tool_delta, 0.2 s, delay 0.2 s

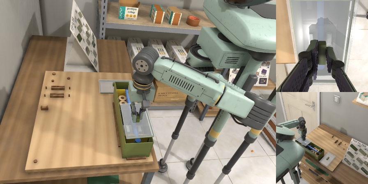R 98 615 609, 5 100 1, 98 -5 18, 13. Base. Camera 779, 10 63 77, 99 -16 0

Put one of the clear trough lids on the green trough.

R500500506500500500487 B500500500
